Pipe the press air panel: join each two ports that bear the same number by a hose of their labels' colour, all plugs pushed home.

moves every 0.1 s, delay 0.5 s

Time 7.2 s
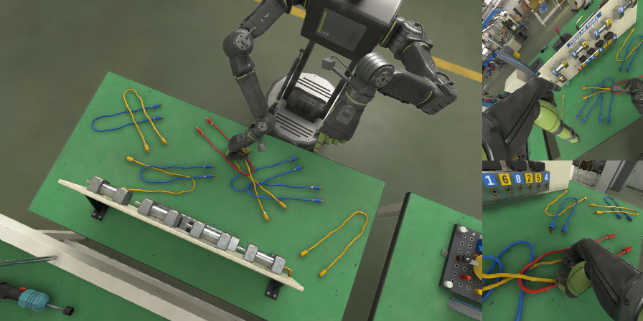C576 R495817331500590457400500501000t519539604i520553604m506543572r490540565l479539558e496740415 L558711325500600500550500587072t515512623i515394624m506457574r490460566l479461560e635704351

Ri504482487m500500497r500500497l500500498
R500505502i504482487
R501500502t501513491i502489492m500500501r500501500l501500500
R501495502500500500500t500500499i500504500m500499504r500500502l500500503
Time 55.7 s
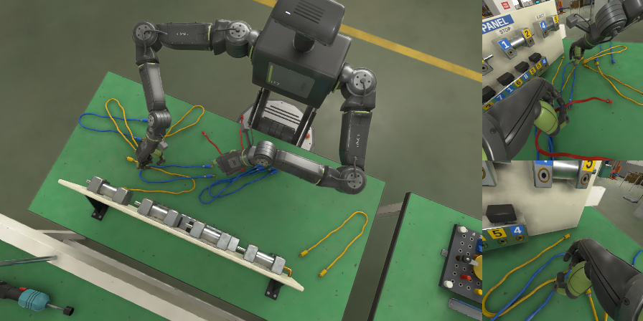C576 R412801320517590461408501461014t517527606i517568607m506543574r490541566l479539559e417741423 L482779326474590534587506550000t518461607i519446609m506455562r490457556l477458551e588751298

L512458495499483506500t502481487i504517487e500480500
L517461492500479506500t503479485i505519485e502481500
L522466489501475507500t503477483i505521483
L524471486502473507500t504475481i506523481
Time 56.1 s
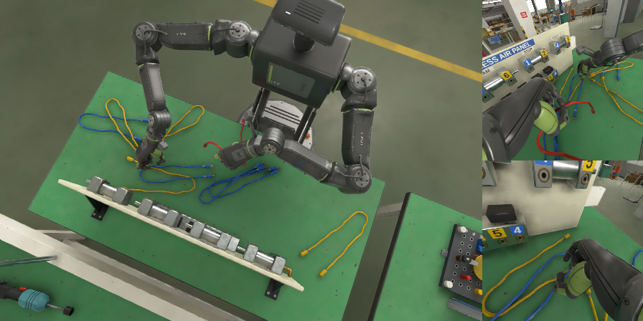C576 R412801320517590461408501461014t517527606i517568607m506543574r490541566l479539559e417741423 L483760326464589528579513560000t518461607i519446609m506455562r490457556l478458550e589742298

L525476485503472506500
L526479485503472506500
L526482485503472506500e503475504
L527485485503472505500e507463508
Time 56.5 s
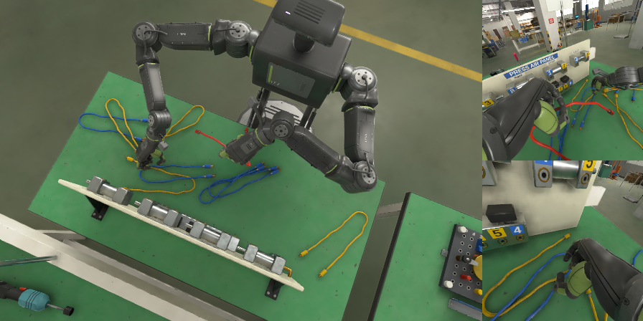C576 R412801320518590461408501461014t517527606i517568607m506543574r490541566l479539559e417741423 L488742322449585516558520579000t518461607i519446609m506455563r490457556l478458550e590733298

L527488485503471505500e510456511
L527490485504471505500e510456514
L528493484505472505500e510459517
L528495484505472505500e509463518
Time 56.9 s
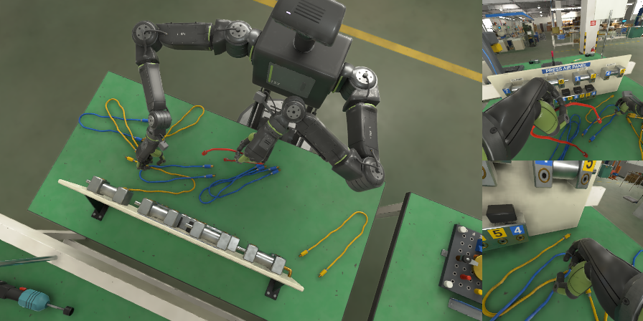C576 R412801320518590461408501461014t517527606i517568607m506543574r490541566l479539559e417741423 L498732315438579495519520596000t518460607i519446609m506455563r490457556l478458550e592724299

L528498484505472505500e507466519
L528499484505472504500e505468520
L528499483504472504500e504470521
L529500483504471505500e503472522
